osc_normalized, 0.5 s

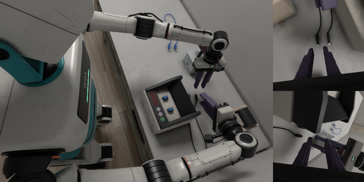R 604 33 141, -6 82 -57, -21 54 81, 36. L 637 132 80, 5 -27 -96, -100 3 -6, 27. Base. Camera 241 -201 797, 9 40 -91, 99 -8 6

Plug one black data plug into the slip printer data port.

[0.003, -0.006, -0.010, 0.009, -0.015, 0.006, 0.44, 0.007, -0.006, -0.006, 0.007, 0.007, -0.009, 0.58, 0.000, 0.000, 0.000]
